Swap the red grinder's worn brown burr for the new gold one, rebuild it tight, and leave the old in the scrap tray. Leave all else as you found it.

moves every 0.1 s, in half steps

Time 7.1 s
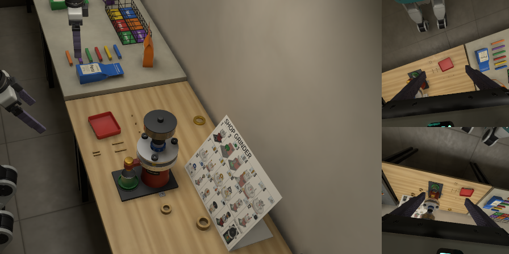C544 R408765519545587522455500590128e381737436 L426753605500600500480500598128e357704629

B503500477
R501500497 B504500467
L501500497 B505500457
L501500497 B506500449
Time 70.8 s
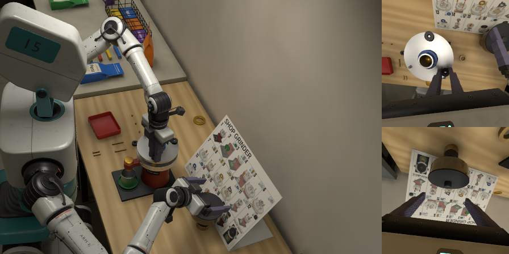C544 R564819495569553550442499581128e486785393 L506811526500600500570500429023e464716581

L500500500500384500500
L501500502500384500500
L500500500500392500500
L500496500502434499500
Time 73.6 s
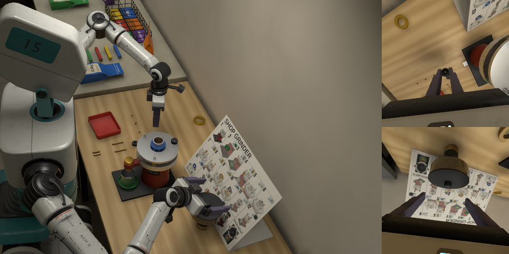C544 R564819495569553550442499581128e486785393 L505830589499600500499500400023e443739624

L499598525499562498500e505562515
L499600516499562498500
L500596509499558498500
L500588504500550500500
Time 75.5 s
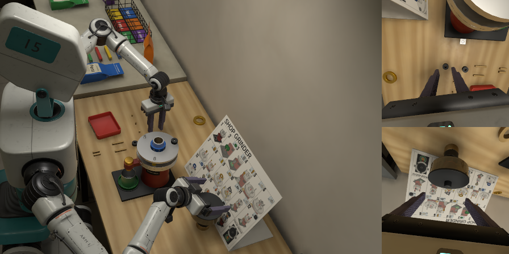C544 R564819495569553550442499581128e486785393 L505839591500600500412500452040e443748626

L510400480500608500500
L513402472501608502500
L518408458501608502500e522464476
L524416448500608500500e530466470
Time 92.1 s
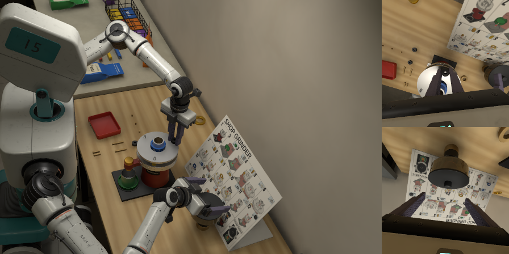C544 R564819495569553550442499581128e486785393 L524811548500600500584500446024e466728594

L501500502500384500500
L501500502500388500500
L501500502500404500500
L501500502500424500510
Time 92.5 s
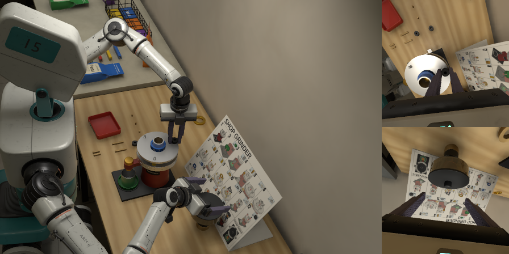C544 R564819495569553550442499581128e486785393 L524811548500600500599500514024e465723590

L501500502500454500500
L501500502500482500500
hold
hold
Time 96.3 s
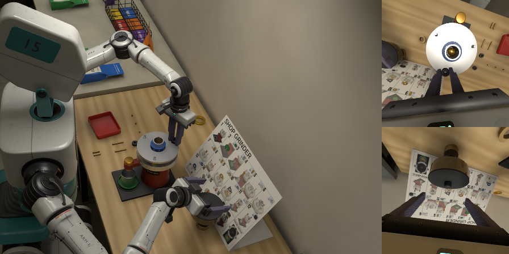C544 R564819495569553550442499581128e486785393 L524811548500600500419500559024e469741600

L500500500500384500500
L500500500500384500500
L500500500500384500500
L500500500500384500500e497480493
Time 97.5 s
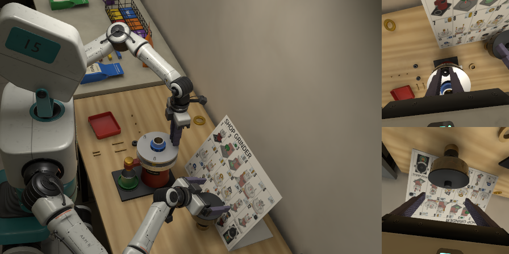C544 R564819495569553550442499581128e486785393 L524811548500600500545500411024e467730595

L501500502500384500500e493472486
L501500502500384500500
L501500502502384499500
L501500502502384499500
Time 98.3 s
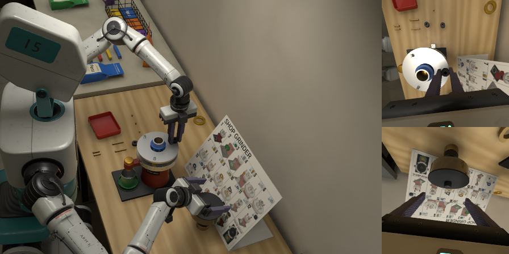C544 R564819495569553550442499581128e486785393 L524811548500600500587500549024e464721589

hold
L498498501500500500500
hold
hold
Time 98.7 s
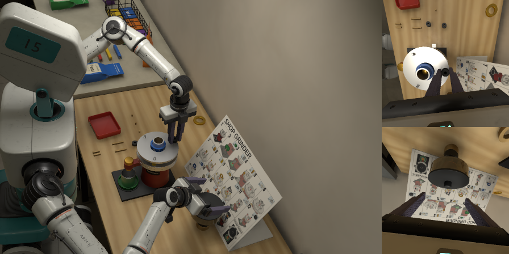C544 R564819495569553550442499581128e486785393 L524810548500600500586500551024e464720588

R496482502495502504460 L500480500500504500500
R490464507490504511460 L502462504500510500500
R475450521485504520460 L503464516500522500500
R459448535484506526500 L504480531501538502500
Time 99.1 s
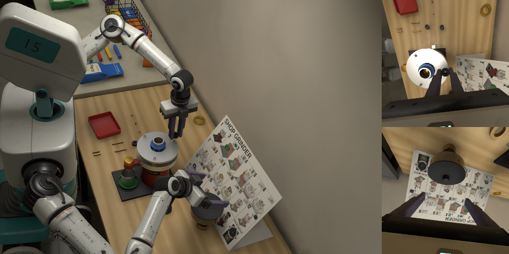C544 R561812497565562545444500583128e491780397 L524804550500600500590500543024e463719590

R447454548480506527500 L506506557501560502500
R438464555481508529460 L508530576500580500500
R433472559481508529473 L511550586500592500500
R433478559482508531500 L511560586500600500500
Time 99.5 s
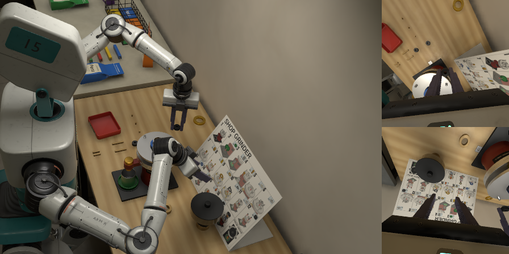C544 R548803509552580531449500586063e503771416 L526809565500600500599500487024e461726600

R431484560484508530500 L511570579500602500500e495550545
R430486563484508530500 L510578571499602498500e498552537
R429488561484508530500 L507586561499602498500e500556531
R429488563484506530500e503446598 L505592551500602500500e498532514
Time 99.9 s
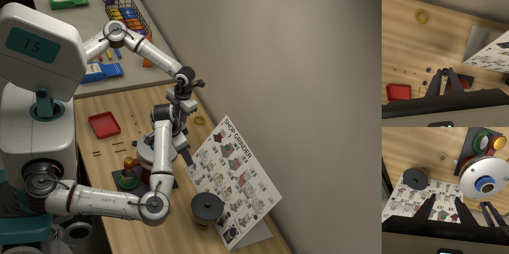C544 R532800522533593517454500589063e509763440 L528827581500600499562500421024e461739609

R429490563486506531500e494430589 L503598539502602499500e508564516
R428492562486508531500e485438587 L504600527501602497500e507578519
R429496561487508528500e480458587 L502602519499596498500
R436500556488506526500e477470576 L503590510499584498500
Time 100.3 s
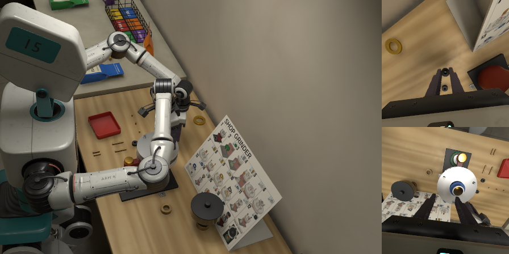C544 R516798536511599505459500591063e506750460 L528849588500600500490500400024e463753611

R454506538493504521500e480474556 L501568502502550499500
R474510524495504513500 L502544499502518499516
R489506510499502507500 L502520499
R496504502 L500506500
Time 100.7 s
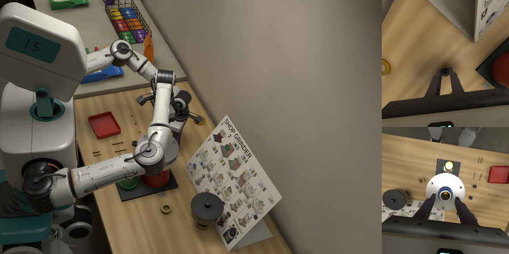C544 R509800542500600500462500593063e502747469 L529860588500600500468500405024e465759610

R500500500
hold
hold
hold
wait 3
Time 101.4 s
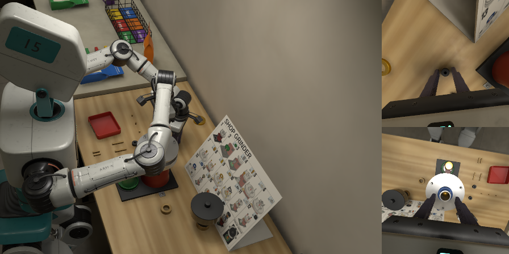C544 R509800542500600500462500592063e503747469 L529860588500600500468500405040e465759610

R499520498
R499538498 L500496500
R499542498 L500478500
R500534500500500500460 L500460500500502500528
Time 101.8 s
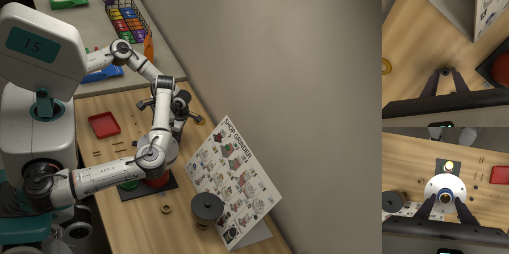C544 R509806542500600500462500592063e504751468 L529858588500600500468500405040e464758610

R500520500500500500460 L499452498500512500500
R500506500500500500460 L497452499500524500500
R500500500500500500460 L496452500498532501500
R500500500500500500490 L492450502498536501500
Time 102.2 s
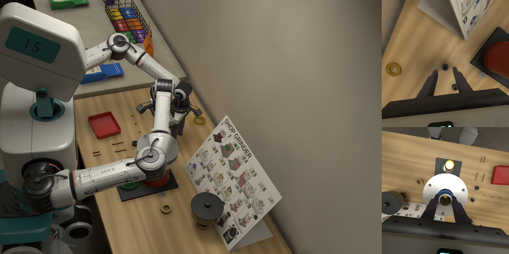C544 R509809542500600500462500592042e504752468 L528848588500600500456500410049e462753612

R500500500500500500490 L489450501500536500500
R500500500500500500490 L487450502500536500500
L482450500501536502500
R500496500 L479452499501536502500
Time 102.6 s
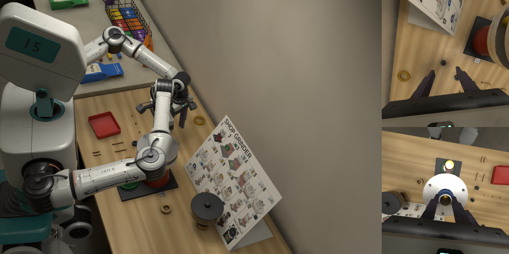C544 R509809542500600500462500592042e504752468 L525836588500600500430500428068e458748615

R500478500 L476454501500536500500
R500454500 L472456502500536500500
R498436501 L468456502500536500500
R498430496 L465460501501536502500
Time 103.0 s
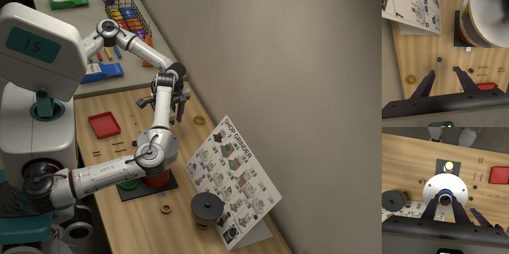C544 R509801542499600500462500592042e503748468 L519826589501600500413501451068e452743620

R497442479e497456479 L462464500499536503500e471480514
R495458458e503460456 L461466501499536503500
R492472428e512474428 L458468500500536500500
R488480406500500500500e511470404 L456470501500536500500
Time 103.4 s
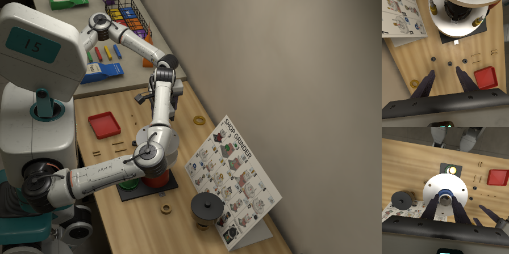C544 R508791533500600500462500592042e504740459 L510818589501600500403501477068e444740624

R485486396e507476395 L456472501501536502500
R484494392e504494394 L453474500501536502500
R484506394e501510397 L452478501499536503500
R486518398e496518400 L452480501498536501500
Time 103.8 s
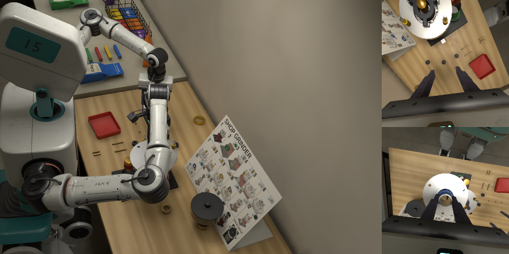C544 R505790512500600501462499592042e505738435 L502813589500600500400500502068e436739628

R489542408e491528409 L450482502500536500500
R489562418 L450482502501534502500
R490580434 L453484503501534502500
R492590451 L456486501500532500500
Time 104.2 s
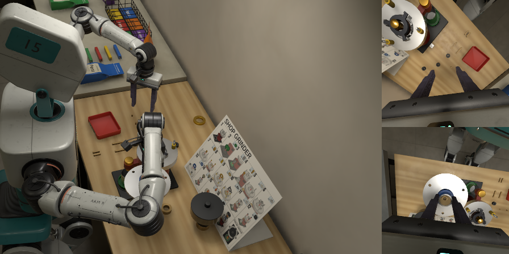C544 R502804491500600501462499592042e502747417 L489808590501600500405501532068e427741632

R493596463 L465492501501524502500
R496598473 L479494502499514503500
R498602481 L491496500499506503500
R498602487 L497500499500502500500
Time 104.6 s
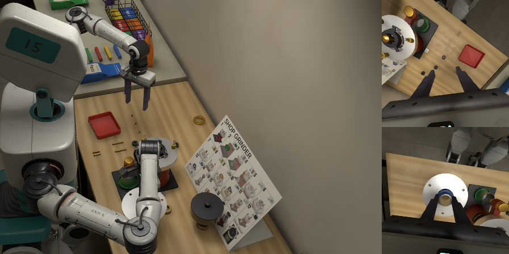C544 R501827485500600500462500592042e501759410 L484807590500600500410500544068e423742633

R498598492
R498588496
R499564498
R500542500500500500520
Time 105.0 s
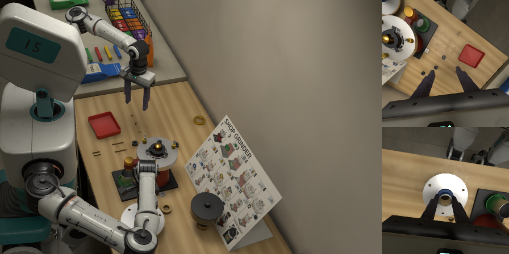C544 R501847484500600500462500592042e501769409 L484807590500600500410500544068e423742633

R500520500
hold
R498500501
hold
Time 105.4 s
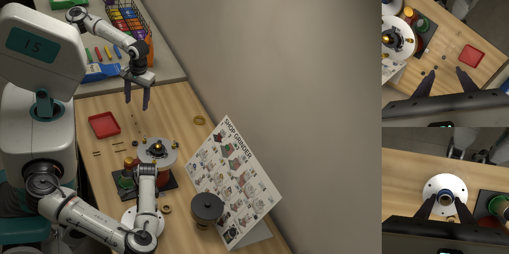C544 R501849484500600500462500592062e501770410 L484807590500600500410500544068e423742633

hold
hold
hold
R500480500
R500454500500500500508
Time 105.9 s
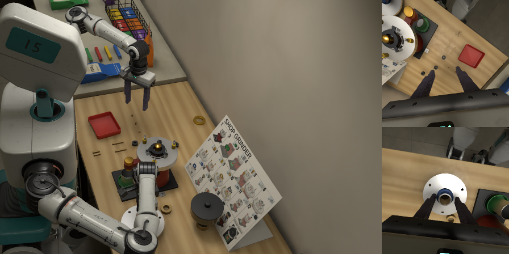C544 R501846484500600500462500592062e501770409 L484807590500600500410500544068e423742633

R501428502
R502410508
R502402517
R502404528
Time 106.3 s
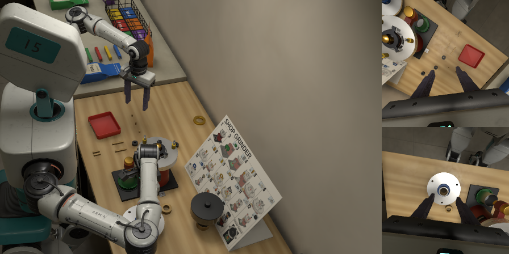C544 R501826487500600501462500592070e502761411 L484807590500600500410500544068e423742633

R506410544
R508418558e518450560
R509432573
R511448586
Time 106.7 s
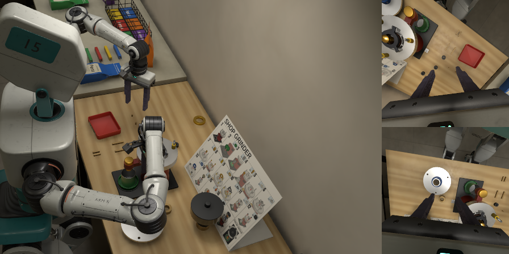C544 R503809501500600500462500592070e505751424 L484807590500600500410500544068e423742633

R512464594
R512476599
R514488602
R514498602
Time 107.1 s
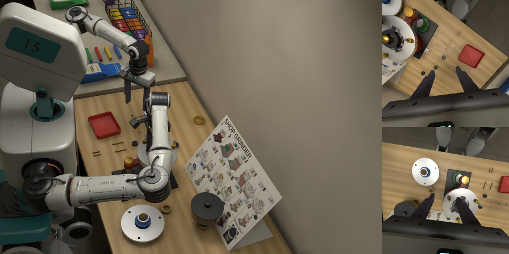C544 R505805520499600500462500592070e507747446 L484807590500600500410500544068e423742633

R514504598
R511508588
R510510566
R507508543
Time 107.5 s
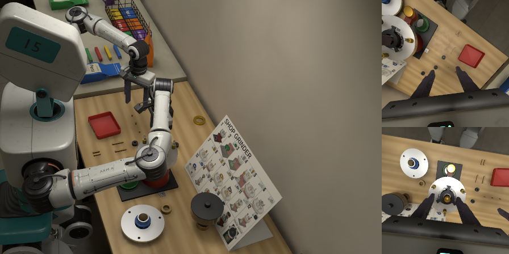C544 R507806539499600499462500592070e504748465 L484807590500600500410500544068e423742633

R505504520
hold
hold
hold
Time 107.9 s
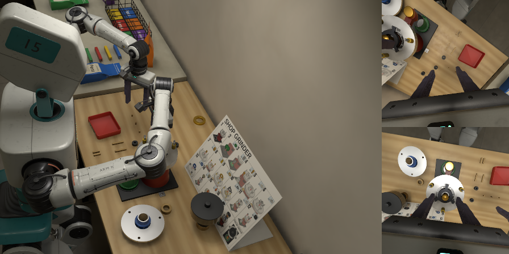C544 R508806541500600500462500592070e503748467 L484807590500600500410500544068e423742633

hold
R501516502
R503530501
R502538499
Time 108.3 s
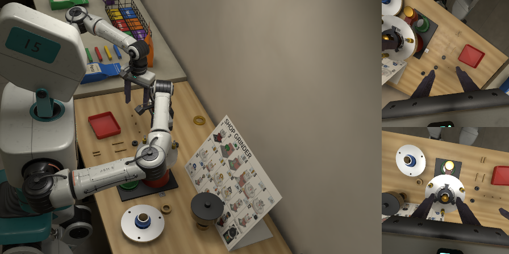C544 R508811542500600500462500592070e504750467 L484807590500600500410500544068e423742633

R501540497
R500534500
R498526501
R500514500
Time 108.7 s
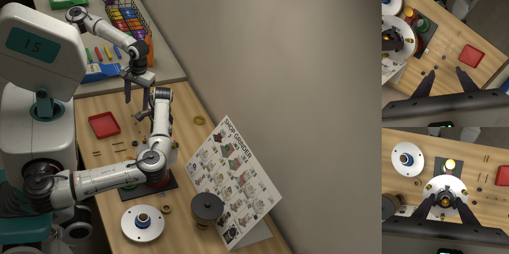C544 R508818541500600500462500592070e504753466 L484807590500600500410500544068e423742633

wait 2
R500500500500500500460
R500500500500500500460
R500500500500500500460
hold
